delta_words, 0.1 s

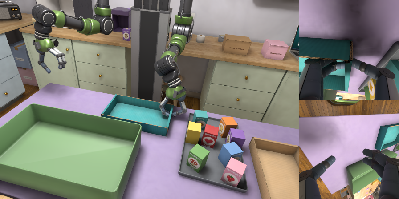R -428 429 847, 37 89 -28, 89 -42 -17, 65, tips 0 -42 141, 12 40 142, -12 40 142. L 130 565 692, -12 95 -30, 96 3 -28, 5, tips 0 10 127, 12 -12 131, -12 -11 131. Base. Camera 577, 3 57 82, 100 -6 0

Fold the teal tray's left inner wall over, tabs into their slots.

R right 0 close 1t500500501i500500500m500500500 L up 1 close 4t500499499i500501499m500502499 B500500500
